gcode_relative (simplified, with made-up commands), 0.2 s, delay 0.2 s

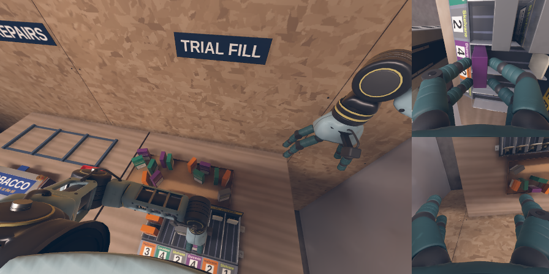R 441 -181 443, 0 0 -100, 0 100 0, 112, tips 19 -66 131, 19 66 131, -19 66 131, -19 -66 131. L 204 80 106, -17 -1 -98, 98 8 -17, 24, tips 19 20 130, 19 -20 131, -19 -19 131, -19 20 131. Base. Head 17 49. Camera 128 23 786, 63 20 -75, 30 -95 0

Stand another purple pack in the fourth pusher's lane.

T2 G91 G1 X6.0 Y1.9 Z12.6 A0.0 B0.0 C0.0 S27.7
T2 M100 (index) 0.0 -1.2 0.1
T2 M100 (ring) 0.0 1.0 0.1
